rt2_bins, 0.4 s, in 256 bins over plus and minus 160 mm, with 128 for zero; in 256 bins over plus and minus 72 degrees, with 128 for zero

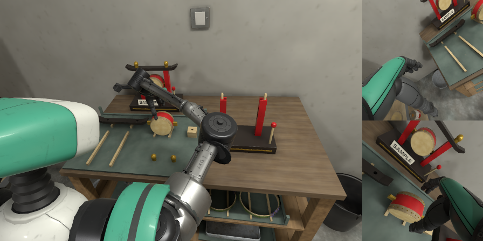R 656 -74 915, -1 -14 -99, 100 -1 0, 84, tips 15 -3 124, 24 97 125, 7 96 125, -10 40 66, -21 39 59. L 379 302 1032, 0 0 -100, -100 0 0, 96, tips 15 12 123, 21 -106 124, 4 -106 125, -12 -107 122, -28 -104 102. Base. Camera -79 -332 1436, 78 17 -61, 15 -98 -9

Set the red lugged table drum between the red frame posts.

0 130 126 106 129 127 129 59 128 131 128 128 124 128 128 123 128 128 128 128 128 128 128 128 128 128 128 128 128 0 128 128 128 128 128 128 128 128 128 128 128 128 128 128 128 128 128 128
